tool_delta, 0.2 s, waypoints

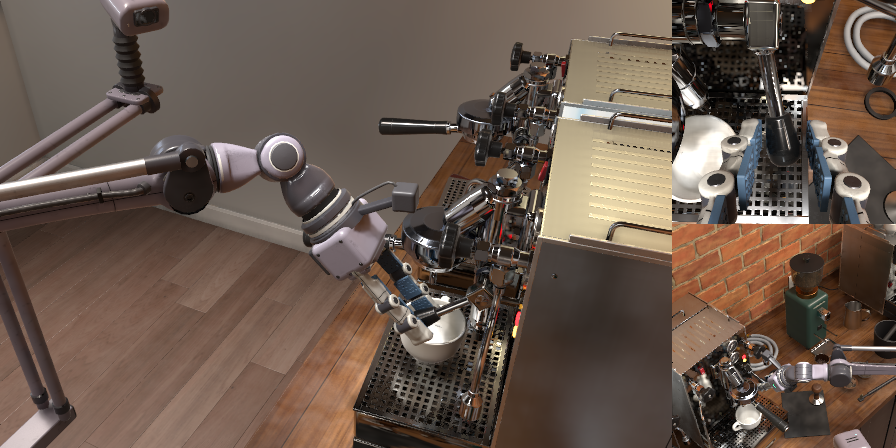R 95 504 539, 65 72 -23, -32 -1 -95, 32. Camera 782, 0 57 82, 100 0 0

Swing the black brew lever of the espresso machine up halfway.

R500499497500501501508
